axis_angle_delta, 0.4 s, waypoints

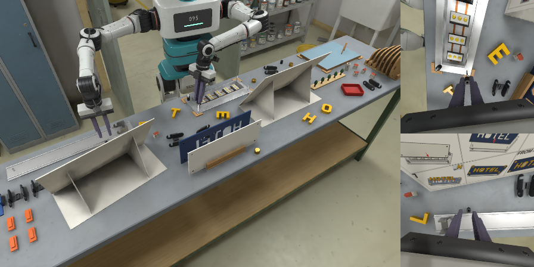R 511 -550 82, 0 0 -100, 0 -100 0, 29. L 435 -84 82, 11 -18 -98, 86 50 0, 14. Base. Camera 1451 -450 940, -66 24 -71, 35 94 -1

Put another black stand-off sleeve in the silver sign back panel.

right position: -0.5 -0.8 -4.3; rotation: -0.02 1.00 0.07 0.1
left position: 0.1 0.1 -1.3; gripper: 0.0
base: 0.0 0.0 0.0
